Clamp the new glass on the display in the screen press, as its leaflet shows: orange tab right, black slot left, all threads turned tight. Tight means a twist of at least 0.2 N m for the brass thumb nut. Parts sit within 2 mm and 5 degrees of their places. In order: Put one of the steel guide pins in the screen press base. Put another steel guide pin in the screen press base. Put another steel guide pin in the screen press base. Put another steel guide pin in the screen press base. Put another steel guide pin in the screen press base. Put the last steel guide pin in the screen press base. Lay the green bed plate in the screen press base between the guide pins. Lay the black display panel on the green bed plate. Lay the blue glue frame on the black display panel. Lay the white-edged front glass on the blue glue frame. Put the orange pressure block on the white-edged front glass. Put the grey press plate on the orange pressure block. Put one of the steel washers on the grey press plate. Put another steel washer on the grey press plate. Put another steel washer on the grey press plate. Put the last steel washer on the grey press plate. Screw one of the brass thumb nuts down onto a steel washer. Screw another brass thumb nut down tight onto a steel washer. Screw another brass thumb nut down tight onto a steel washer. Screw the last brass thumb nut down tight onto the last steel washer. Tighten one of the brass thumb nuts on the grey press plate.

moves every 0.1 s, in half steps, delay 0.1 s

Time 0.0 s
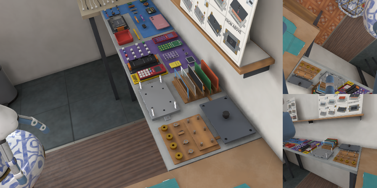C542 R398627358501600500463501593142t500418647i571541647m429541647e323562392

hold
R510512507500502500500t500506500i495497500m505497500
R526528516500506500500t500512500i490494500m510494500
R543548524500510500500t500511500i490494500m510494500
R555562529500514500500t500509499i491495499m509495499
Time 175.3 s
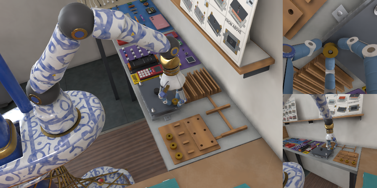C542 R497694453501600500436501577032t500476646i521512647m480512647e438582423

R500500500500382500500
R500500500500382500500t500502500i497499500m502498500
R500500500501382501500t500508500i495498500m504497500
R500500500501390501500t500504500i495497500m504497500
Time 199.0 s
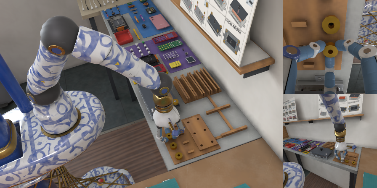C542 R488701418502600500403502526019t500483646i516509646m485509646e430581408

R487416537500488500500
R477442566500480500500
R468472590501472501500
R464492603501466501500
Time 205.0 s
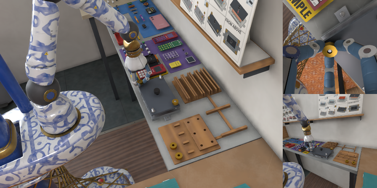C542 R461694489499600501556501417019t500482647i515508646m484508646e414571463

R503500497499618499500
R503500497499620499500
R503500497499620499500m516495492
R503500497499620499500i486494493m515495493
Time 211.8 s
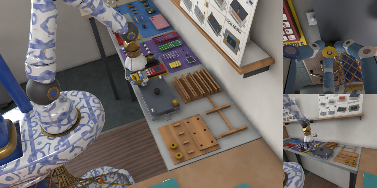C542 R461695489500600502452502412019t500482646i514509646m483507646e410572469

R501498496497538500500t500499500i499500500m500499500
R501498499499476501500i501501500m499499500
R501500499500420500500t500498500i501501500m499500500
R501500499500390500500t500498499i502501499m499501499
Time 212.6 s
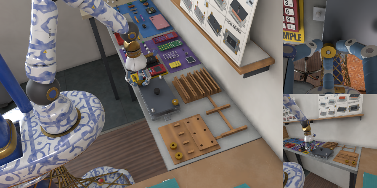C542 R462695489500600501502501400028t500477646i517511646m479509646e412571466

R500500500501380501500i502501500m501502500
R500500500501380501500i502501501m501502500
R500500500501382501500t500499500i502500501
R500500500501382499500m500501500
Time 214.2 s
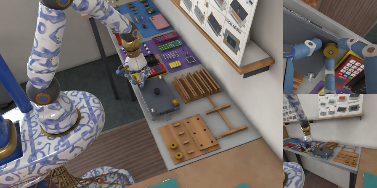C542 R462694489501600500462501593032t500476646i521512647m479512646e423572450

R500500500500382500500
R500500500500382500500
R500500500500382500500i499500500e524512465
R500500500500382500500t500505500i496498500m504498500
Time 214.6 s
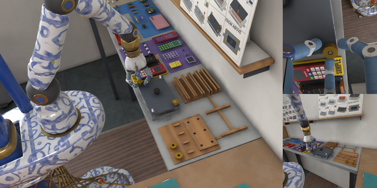C542 R462695489502600500405502531032t500476646i521512647m479512646e427573444

R500500500501382501500
R500498503501412501500t500505500i496497500m504498500
R501498501500460500500t500505500i496497500m504498500
R500500500500490500500t500505500i496498500m501500500
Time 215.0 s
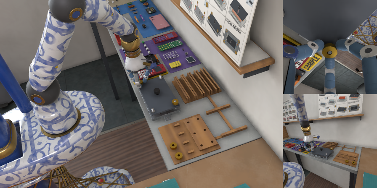C542 R462694489501600501411502454024t500481647i517510647m482510647e432576437

Rt500503498i494497497m506497497
Rt500507496i489494494m512493494
R499500499500532500500t500511494i485491491m516491491
R500500500499578499500t500507497i491495495m511495495
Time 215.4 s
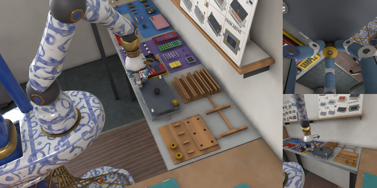C542 R462694489501600501414502450020t500482646i515509646m483509646e432576437

R500500500499610499500t500507497i490496495m511494495
R500498500500618500500t500508496i488496494m512493494
R500498500500618500500t500509496i486495493m512491493
R500500500499620499500t500510495i485495492m513490492
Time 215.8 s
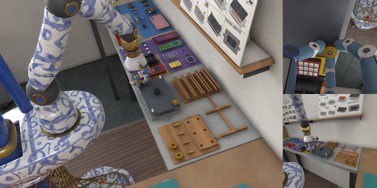C542 R462695489501600500401501517019t500483646i516507646m484510646e428574442

R500500500499620499500
R501498499500618500500
R501498499500618500500
R503498500500618500500
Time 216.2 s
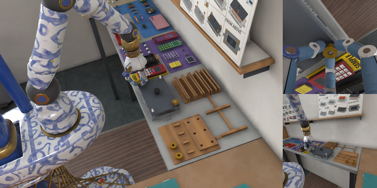C542 R461695489501600500460501592019t500483645i516508646m484510646e423572450

R503498500500618500500
R503500500500618500500
R503500500499620499500
R503498500499618499500i483496492m511490493
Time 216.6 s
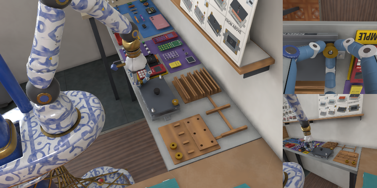C542 R461695489500600500535500594019t500483646i516507646m485510645e421571453

R503498497500618500500
R503498497500620500500
R503498497500620500500
R503498497500618500500
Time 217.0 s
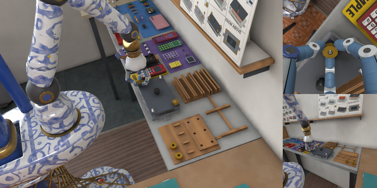C542 R461695489499600500597501523019t500483646i516507646m485509645e418571458

R503498497497620500500
R503498497497618500500
R501498496499618499500
R501498496499620499500i485497493m512492494
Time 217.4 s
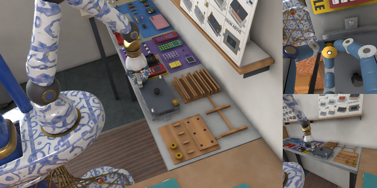C542 R461695490499600501586502450019t500482646i515507646m484508645e416571461

R501498496499620499500
R501498496499620499500
R501498496499620499500
R500498497497620500500m514492493
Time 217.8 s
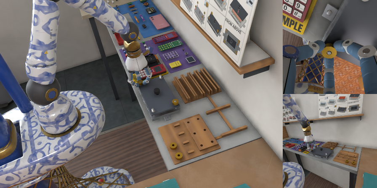C542 R462695489500600501516501401019t500482646i514508646m483508646e413571466

R500498497499620499500
R500498497499620499500i488496494m514493492
R500498497499586499500t500505498i494498498m507496497
R500498497500538500500t500499500i500499500m500499500
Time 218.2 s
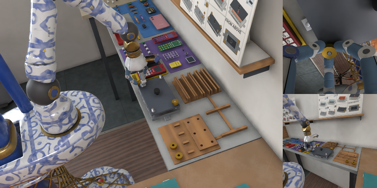C542 R462695489501600501434501425019t500483646i513508646m482508646e409572471

R500498497500476500500i501500500m499500500
R500500500500422500500t500498500i501501500m499500500
R500500500500390500500t500498500i502501500m499501500
R500500500501380501500t500497500i503502500m499502500
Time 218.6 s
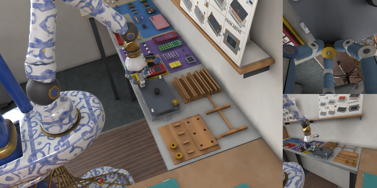C542 R462695489501600501441501419023t500480646i515509646m479508647e410572470

R500500500501380501500m499502499
R500500500501382501500
R499498501501382501500i503501500m500501500
R500498500501382501500m500501500
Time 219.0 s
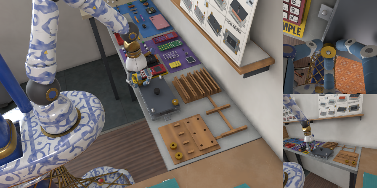C542 R462695489500600501525501403028t500477646i517511646m479510646e413571465

R500500500501382501500t500499500m501501500
R500500500501382501500i502501500
R500500500501382499500m500501500
R500500500501382499500
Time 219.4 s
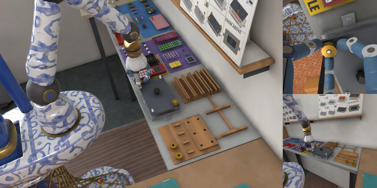C542 R462695489499600501590501457031t500477646i520511646m479511646e416571461

R499500499500382500500
R500500500500380500500
R500500500501382501500
R500500500500382500500
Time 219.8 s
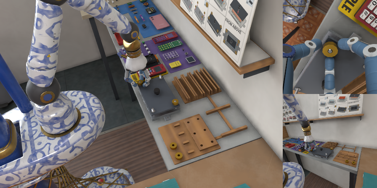C542 R462695489500600500591500541032t500476646i521512646m479512646e419571457

R500500500500382500500
R499498499500382500500
R500498500499380501500
R500500500499382501500
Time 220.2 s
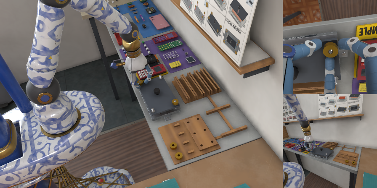C542 R462695489501600500527500596032t500476646i521512646m479512646e421571453

R500500500500382500500
R499500499500382500500
R500500500500382500500
R500500500500382500500
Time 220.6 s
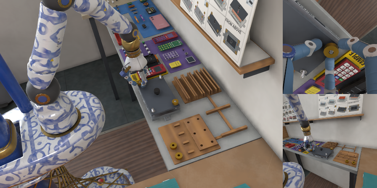C542 R462695489501600499444501583032t500476646i521512646m479512646e424572448

R500500500501382501500
R499500501500382503500e524512465
R501500501500382500500t500504500i496498500m505497500
R500500500500380500500i492495500m508496500
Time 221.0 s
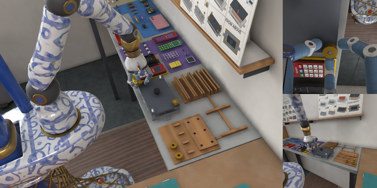C542 R462695489501600500400501510032t500476646i521512646m479512646e428574442

R500498500501410501500t500504500i495497500m504498500
R500500500501460501500t500504500i496498500m499501500
R500500500500490500500t500504501i501500500
R500500500t500502500i499499499m502499499
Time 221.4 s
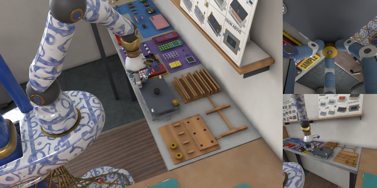C542 R462695489501600501413501450023t500481646i516510647m482510647e432576437

R500500500500502500500t500503498i493496497m508496497
R500500500500532500500t500508496i487492494m514492494
R499500499500578500500t500507496i488493494m512493494
R500500500499610499500i489495495m511494495
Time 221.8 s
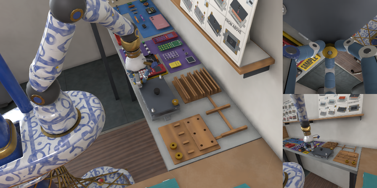C542 R462695489501600501410501457020t500483646i516508646m483510646e431576438

R500500500499618499500t500508496i487495494m512493494
R500498500500620497500t500509496i486494493m513492493
R501500499501620499500t500510495i484493492m515491492
R501500499500620500500
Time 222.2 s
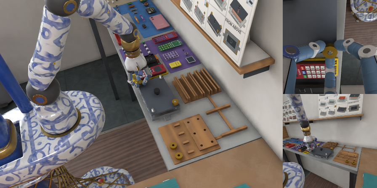C542 R461695489502600500407502538019t500483646i516508646m484510646e427573444

R503498500500620500500
R503498500499618499500t500509496m514490492
R503500500499618499500
R503500500500620500500
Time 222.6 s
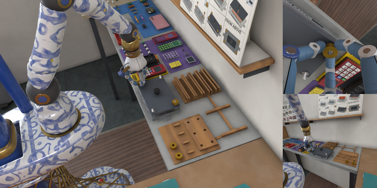C542 R461695489501600500470501595019t500484645i516508646m484510646e423572450

R503498500500620500500i484495492
R503500497500620500500
R503500497500618500500
R503500497500620500500
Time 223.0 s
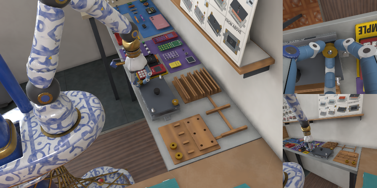C542 R461695489500600500563500578019t500483646i516508646m484509646e420571455

R503500497500620500500
R503498497499618501500
R503500497499618501500
R503500497497618500500i483496492m512491493
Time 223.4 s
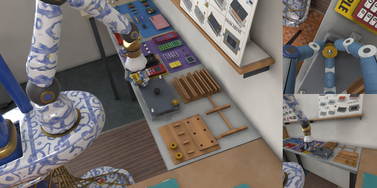C542 R461695490499600501599501512019t500483646i516508646m485509646e418571458

R501498496499620499500
R501498496499620499500
R501498496497620500500
R501498496497618500500
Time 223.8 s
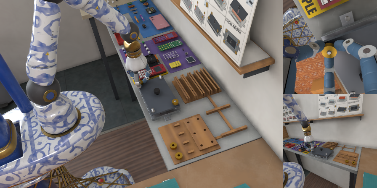C542 R462695490499600501573502431019t500482646i515508646m484508646e415571462

R500498497499620499500t501512494i485496493m514493493
R498498496499620499500
R500498497499620499500
R500498497499620499500
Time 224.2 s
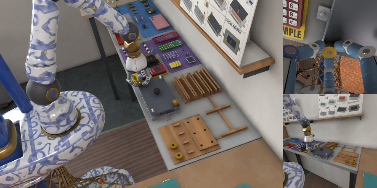C542 R462695489500600501494501400019t500482646i514508646m483508646e412572467

R500498497499618499500t500510496i488494494
R500498497499588499500t500505498i494497497m508496497
Rt500499500i500499500m501500500
R501498499500476500500t500499500i501501500m499500500
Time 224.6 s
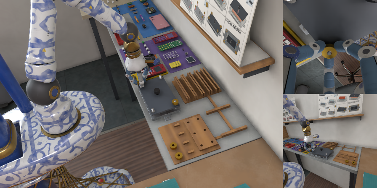C542 R462695489501600501424501434020t500483646i514509646m482508647e409573472

R500498500500422503500t500498500i501501500m499500500
R500500500500390503500t500498499i502501499m499501499
R500500500501380501500t500497499i503502499m498502499
R500500500503380500500i503501500
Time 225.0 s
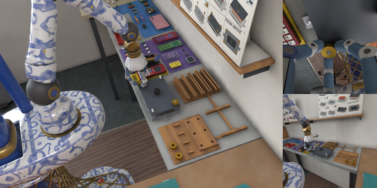C542 R462695489500600501460500408024t500479646i515509646m479508647e411572469

R499500499503382500500t500499501i503502501m499502500
R499500499501382501500t500499501i503501501
R500500500501382501500
R501500501501382501500t500499500m501501500
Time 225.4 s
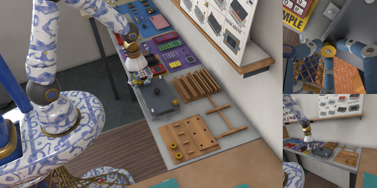C542 R461695489499600501545501411030t500477646i519511646m478511646e414571464

R500500500500380500500
R500498500501382499500
R500498500503382500500
R500500500501382501500i501501500
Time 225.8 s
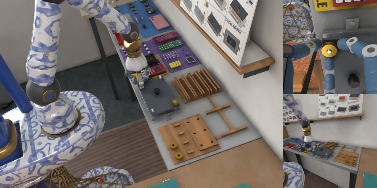C542 R462695489499600500597501478031t500477646i520511646m479512646e417571460

R500500500500382500500
R500500500500382500500
R499500499500382500500
R500500500500382500500
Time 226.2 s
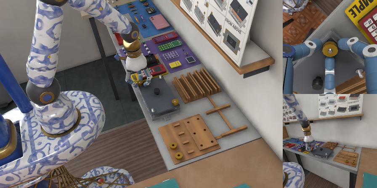C542 R462695489500600500580500560031t500476646i521512646m479512646e419571456

R500500500500382500500
R500500500500382500500
R500500500499382501500
R500500500499382501500
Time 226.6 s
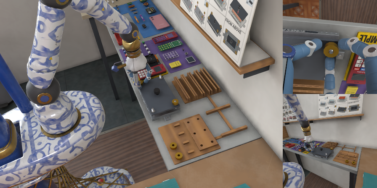C542 R462695489501600500505500600032t500476646i521512646m479512646e422572452

R500500500500382500500e519504471
R499498499500380500500
R499498499500380500500
R499500501501382501500
